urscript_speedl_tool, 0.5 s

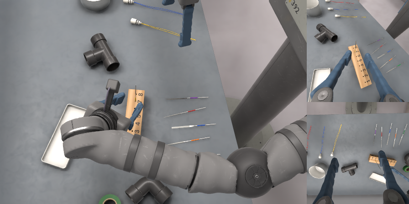R 102 709 555, 0 100 0, 29 0 -96, 124. L -19 815 358, 33 71 62, 86 3 -50, 40. Camera 962, 5 91 41, 100 -6 0

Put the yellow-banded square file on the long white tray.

speedl(in_tool([0.000, 0.000, 0.000, 0.00, 0.00, 0.00]), a=5) # right
rq_move(0) # right
speedl(in_tool([-0.009, -0.005, 0.023, 0.05, 0.11, -0.11]), a=5) # left
rq_move(173) # left
